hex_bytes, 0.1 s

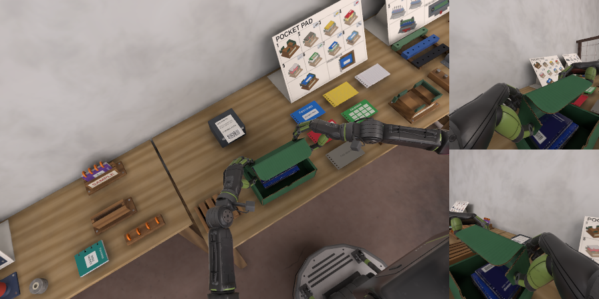R 138 920 485, -67 72 -18, -63 -44 64, 38, tips 16 21 124, 21 74 126, 4 74 125, -12 75 122, -28 76 109. L -38 922 391, 53 72 45, 16 44 -88, 40, tips 15 -20 124, 21 -76 126, 4 -74 126, -12 -74 121, -27 -76 110. Base. Camera 1070, -13 88 46, 99 15 0

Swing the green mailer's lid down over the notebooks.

7E979D83E7D97F87DD9928008008008008008008008008008008008008008008007E485F83F8267F18249928008008007F48037FA800800800800800800800800800800800800
